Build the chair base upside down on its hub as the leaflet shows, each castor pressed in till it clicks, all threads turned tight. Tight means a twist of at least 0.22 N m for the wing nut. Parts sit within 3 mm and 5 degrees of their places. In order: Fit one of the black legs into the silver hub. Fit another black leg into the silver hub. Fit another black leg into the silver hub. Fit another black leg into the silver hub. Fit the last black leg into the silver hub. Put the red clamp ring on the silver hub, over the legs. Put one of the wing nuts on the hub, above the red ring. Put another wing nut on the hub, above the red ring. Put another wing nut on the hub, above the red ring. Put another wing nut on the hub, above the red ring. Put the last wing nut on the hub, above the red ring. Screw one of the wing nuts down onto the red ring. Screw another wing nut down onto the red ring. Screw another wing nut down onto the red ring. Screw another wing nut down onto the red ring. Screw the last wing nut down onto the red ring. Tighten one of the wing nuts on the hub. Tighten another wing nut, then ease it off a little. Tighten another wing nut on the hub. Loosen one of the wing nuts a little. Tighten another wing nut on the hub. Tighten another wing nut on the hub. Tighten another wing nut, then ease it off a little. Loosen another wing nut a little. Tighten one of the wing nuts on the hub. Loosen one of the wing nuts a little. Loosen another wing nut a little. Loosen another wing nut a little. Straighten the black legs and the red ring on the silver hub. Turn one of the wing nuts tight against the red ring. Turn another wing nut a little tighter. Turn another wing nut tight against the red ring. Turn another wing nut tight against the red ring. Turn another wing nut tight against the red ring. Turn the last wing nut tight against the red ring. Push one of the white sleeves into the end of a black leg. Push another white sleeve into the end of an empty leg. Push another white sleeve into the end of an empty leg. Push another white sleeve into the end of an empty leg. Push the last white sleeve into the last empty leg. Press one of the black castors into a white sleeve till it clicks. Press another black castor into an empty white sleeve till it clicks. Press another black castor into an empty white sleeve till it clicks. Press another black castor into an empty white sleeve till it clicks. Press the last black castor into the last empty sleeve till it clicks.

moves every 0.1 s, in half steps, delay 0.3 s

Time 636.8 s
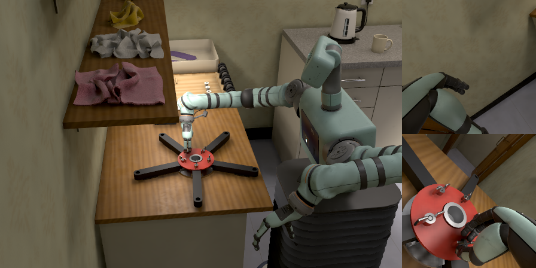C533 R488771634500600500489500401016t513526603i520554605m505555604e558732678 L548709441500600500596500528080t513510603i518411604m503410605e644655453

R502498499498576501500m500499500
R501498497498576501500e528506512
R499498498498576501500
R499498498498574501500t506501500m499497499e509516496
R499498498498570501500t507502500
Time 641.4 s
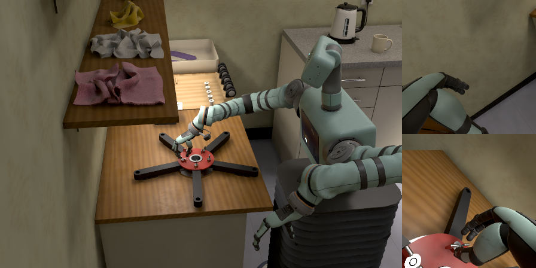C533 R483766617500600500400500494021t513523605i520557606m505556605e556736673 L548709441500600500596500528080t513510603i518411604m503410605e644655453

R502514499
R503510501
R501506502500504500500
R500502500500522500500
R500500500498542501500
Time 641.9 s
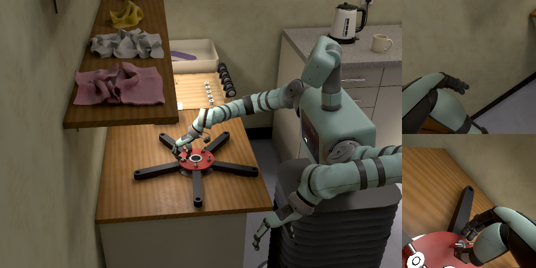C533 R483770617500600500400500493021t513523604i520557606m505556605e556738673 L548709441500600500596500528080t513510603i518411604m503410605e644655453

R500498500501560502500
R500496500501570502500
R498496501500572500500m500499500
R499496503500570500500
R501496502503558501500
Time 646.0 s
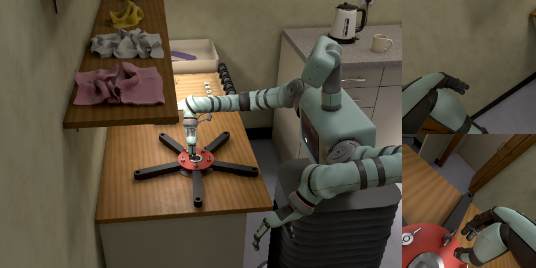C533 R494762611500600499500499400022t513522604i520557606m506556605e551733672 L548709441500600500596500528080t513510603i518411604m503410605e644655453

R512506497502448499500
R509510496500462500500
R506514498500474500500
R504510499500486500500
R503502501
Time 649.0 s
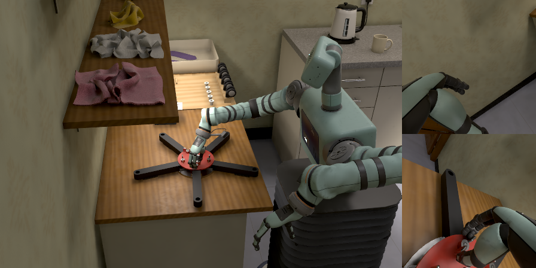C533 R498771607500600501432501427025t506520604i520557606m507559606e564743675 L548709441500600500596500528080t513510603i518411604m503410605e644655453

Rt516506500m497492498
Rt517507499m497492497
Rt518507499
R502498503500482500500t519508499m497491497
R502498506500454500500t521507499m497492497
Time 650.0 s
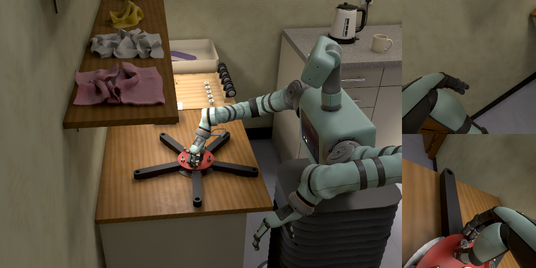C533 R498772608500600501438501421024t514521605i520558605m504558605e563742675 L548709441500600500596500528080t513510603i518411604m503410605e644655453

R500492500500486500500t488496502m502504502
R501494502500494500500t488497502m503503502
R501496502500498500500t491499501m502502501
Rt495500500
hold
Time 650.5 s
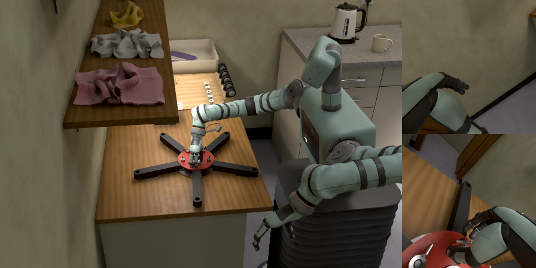C533 R498771608500600500468500405035t522516604i520564606m503562604e560740674 L548709441500600500596500528080t513510603i518411604m503410605e644655453

hold
R503488501
R503474501t499502500i500498500m500499500
R503466505500496500500t500505500i500494500m500495500
R505464511500492500500t500505500
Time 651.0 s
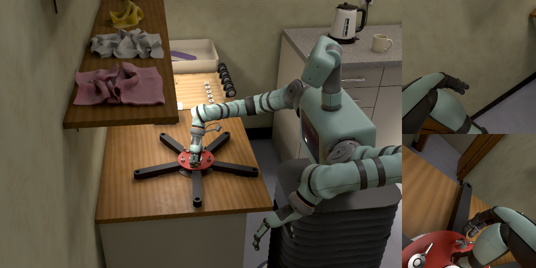C533 R498770608500600500469500405037t513515605i520564606m505564605e560740674 L548709441500600500596500528080t513510603i518411604m503410605e644655453

R511470526500482500500t500505500i500495500m500495500
R516482548500468500500t500502500i500498500m500499500
R521492566500454500500t500506499i500496499m500497499
R524496578502444499500t500502500i500499500m500498500e508480519
R524498578501444497500t500504499i500498499m500498499e505482514
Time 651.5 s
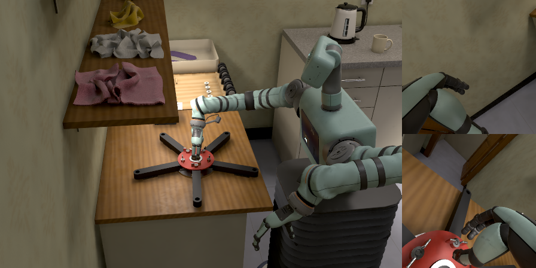C533 R499763613499600501480500402026t513520605i520557606m505559605e559735677 L548709441500600500596500528080t513510603i518411604m503410605e644655453

R521500570501450497500t500499500i500501500m500499500
R516510552502464499500
R512522531502478499500
R509518516502488499500
hold
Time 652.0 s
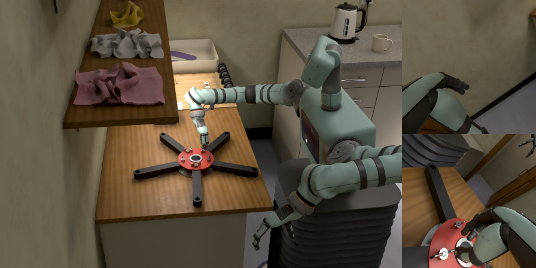C533 R505763632499600500527500404020t513523604i520555605m505556605e561729682 L548709441500600500596500528080t513510603i518411604m503410605e644655453

hold
R501506502500500500500
R499516503
R499518503
R501516502
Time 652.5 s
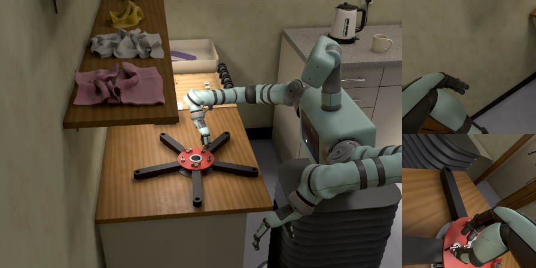C533 R506766635500600501534501406021t513522604i520556605m505556605e562729683 L548709441500600500596500528080t513510603i518411604m503410605e644655453

R503512501
R503506501500504500500
R502502499500524500500
R502498499501548502500
R503496501501568502500
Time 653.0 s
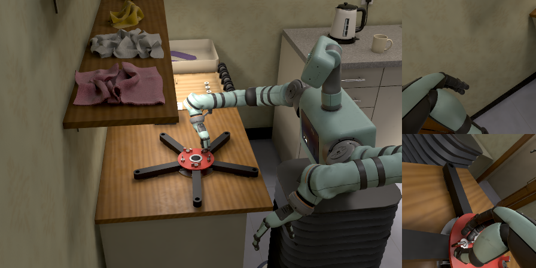C533 R506771636500600500534500406021t513522604i520556605m505556605e562732682 L548709441500600500596500528080t513510603i518411604m503410605e644655453

R502498499498578501500m500499500e558518521
R501498497498582501500t500501500m500499500
R501498497498582501500t501506499i500498500m500497499
R499498498499582503500t501510498i500496499m499495498e547510512
R501498497498582501500t502512497i499496499m499494498
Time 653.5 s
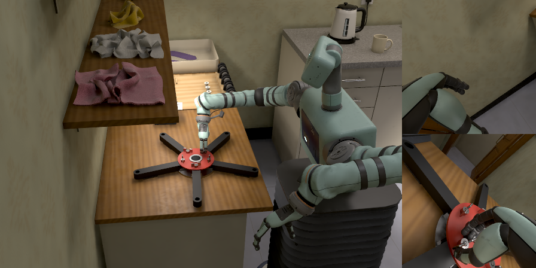C533 R506772635500600501478501402023t512522604i520556605m506558605e573735686 L549709441500600500596500529080t513510603i518411604m503410605e644655453

R501498497498576501500t502509498e524514500
R499498498500568500500m499495498
R497498499500558500500t505506499i500501500m499495499
R497498499501544502500t506505500m498496499
R498496501501526502500t507504500i501502501
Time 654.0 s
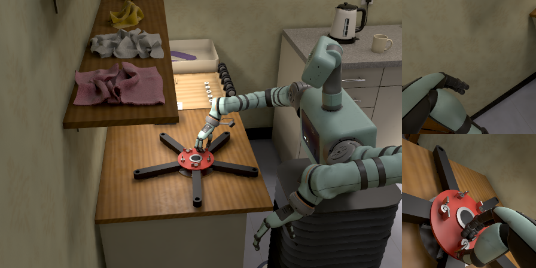C533 R506772634500600500417500444019t507524604i519552604m507558605e584737689 L549709441500600500596500528080t513510603i518411604m503410605e643655453

Rt508504500m498497499
Rt508504500
R501498504500502500500
Rt508503500
R499498503502504499500i500501500m498498499
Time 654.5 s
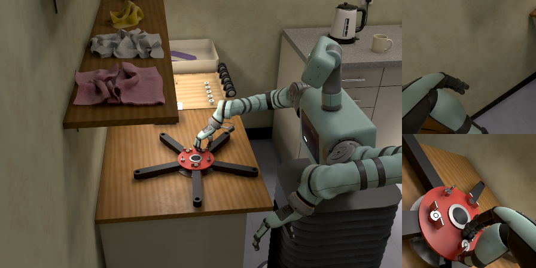C533 R505771633500600500405500468022t504522604i520554605m507558606e584740688 L548709441500600500596500528080t513510603i518411604m503410605e643655453

R499498503502512499500t509502500
R499498503500522500500t508503500e497516488
R499498503500524500500
R499496506503520501500t509507500i500498500m498496499
R499496506t510508500
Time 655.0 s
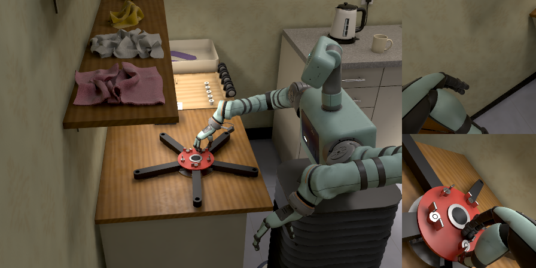C533 R505772633500600500404500473023t504521604i520555605m507558605e584740687 L548709441500600500596500528080t513510603i518411604m503410605e644655453

Rm498495499
Rt509507500
Rt509505500i500501500m497496499
R499498506502498499500
R502498506502474499500
R501498509502448499500m498497499
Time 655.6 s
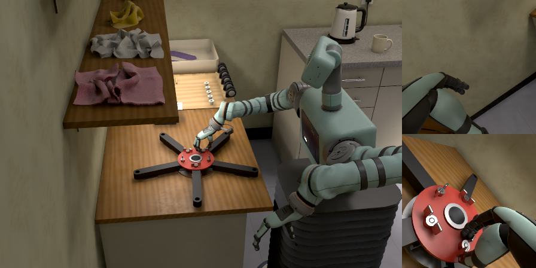C533 R505771633499600500401499483022t504521604i520553605m508558606e583742685 L548709441500600500596500528080t513510603i518411604m503410605e644655453

R501498509502440499500t508502500i500502500m499499499e502472518
R501498509500444500500t505497500i500507500m499504499e495480511
R500498507500452500500t503493500i500509500m499507500e490484507
R499496506500460500500
R499494503500474500500i500504500
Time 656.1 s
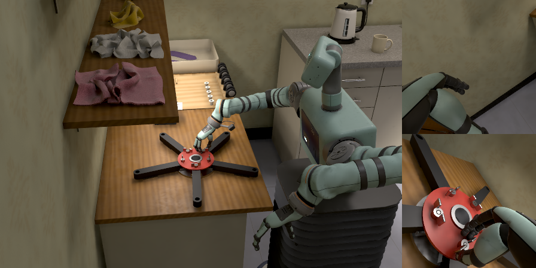C533 R505772634499600500409500458022t509521604i520554605m506557606e584738689 L548709441500600500596500528080t513510603i518411604m503410605e644655453

R503492501499486498500
hold
hold
hold
R501482502t500506500i500495500m500495500
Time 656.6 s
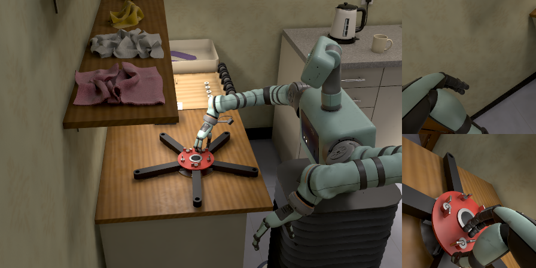C533 R505771635500600500431500427037t513515604i520564605m505564605e582734690 L548709441500600500596500528080t513510603i518411604m503410605e644655453

R502468499500498500500
R502464496500492500500i500495500m500495500
R504466492500484500500t500501500i500498500m500498500
R507476488500470500500t500504499i500498500m500498499
R508486483500454500500t500501500m500498500
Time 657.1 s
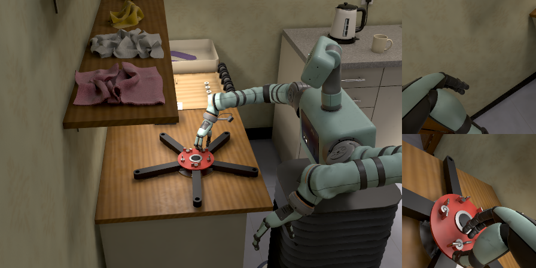C533 R505768635500600500432500427029t513519604i520560605m505561605e581732691 L548709441500600500596500528080t513510603i518411604m503410605e644655453

R510492479502442499500t500502500m500498500e464506483
R512496475502434499500t501506499i500497499m500497499
R512498472500428500500t500501500i500499500m500499500
R514496471499428498500t500504499i500498500m500498499
R514496471499428498500t499497501i500500501m500501501
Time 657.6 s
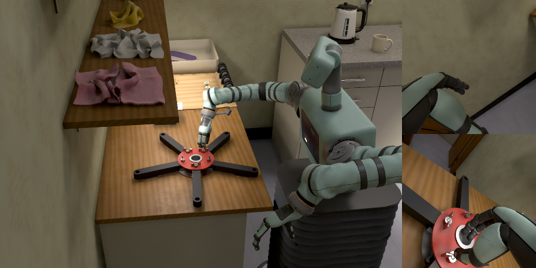C533 R507763631500600501461501408023t513522604i520557605m505557605e575730690 L548709441500600500596500529080t513510603i518411604m503410605e644655453

R511498473500430500500
R510500476500438500500
R510504479502448499500t500499500
R507514485502464499500
R504518492500478500500
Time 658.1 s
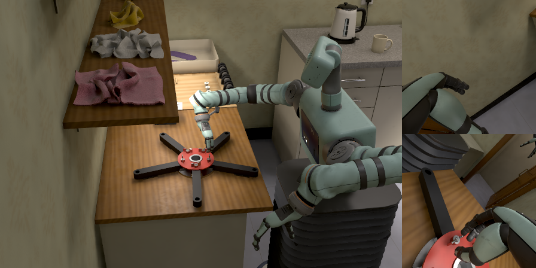C533 R510763623500600500530500404020t513523604i520556606m505556605e561729682 L548709441500600500596500529080t513510603i518411604m503410605e644655453

R505512497500490500500
hold
hold
hold
R501504502e503512493
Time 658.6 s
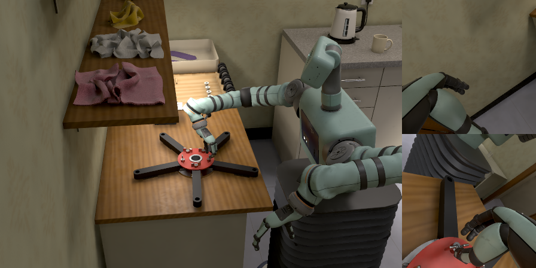C533 R511766619500600501558500418021t512522604i520556606m505556606e554730677 L548709441500600500596500528080t513510603i518411604m503410605e644655453

R501512502498500501500
R501516502
R501514502
R501510502
R501508502501504502500
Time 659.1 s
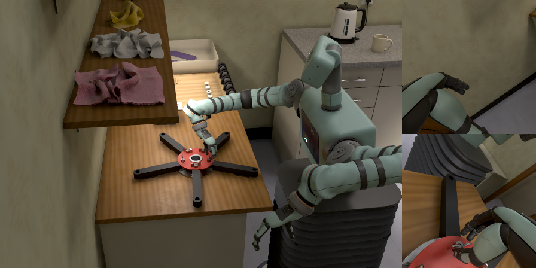C533 R511769619500600500557500418021t512522604i520556606m505556606e555732676 L548709441500600500596500528080t513510603i518411604m503410605e644655453

R502502499501524502500
R503498498500546500500
R504498499498562501500
R503498501498572501500
R502498499498576501500m500499499e554520521
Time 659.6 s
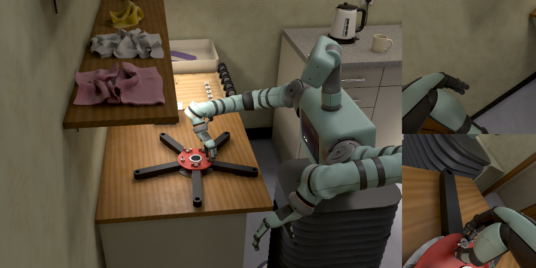C533 R511771619500600501546501411022t512522604i520556606m505557606e557734676 L548709441500600500596500528080t513510603i518411604m503410605e644655453

R502498499498578501500
R501498497498578501500m500498499
R501498497500578500500t501501500e541514511
R500496500500578500500
R500498500498578501500t502501500e528520498
